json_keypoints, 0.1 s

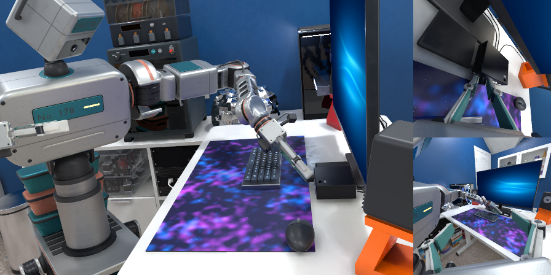R 406 -78 288, 7 100 -7, 98 -6 17, 144. L 647 498 34, 76 8 -64, 57 -56 61, 25. Camera 1421 -294 504, -82 50 -29, 55 83 -12
{"right": {"points": [397.9, -197.5, 296.2, 325.8, -73.3, 273.9, 487.0, -82.8, 301.9]}, "left": {"points": [554.8, 488.4, 110.3, 659.3, 485.6, 47.2, 634.0, 510.5, 20.0]}}

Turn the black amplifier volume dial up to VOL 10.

{"right": {"points": [397.8, -197.5, 296.3, 325.7, -73.3, 274.0, 486.9, -82.8, 302.0]}, "left": {"points": [570.1, 472.7, 123.3, 663.4, 480.9, 45.1, 634.5, 509.5, 26.4]}}
